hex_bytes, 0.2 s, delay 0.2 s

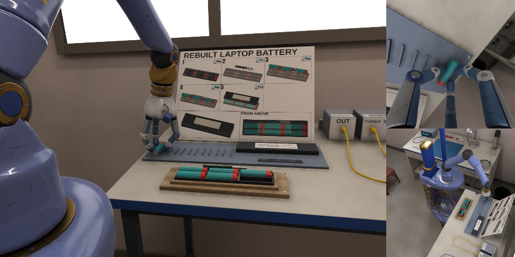R -117 295 774, -17 98 5, -96 -18 22, 27, tips 0 -22 147, 19 10 147, -19 11 146. Base. Camera 315, -2 31 95, 100 5 0

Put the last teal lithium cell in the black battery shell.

800800800800800800F548008008007E07E97FD81D7E5801800800800
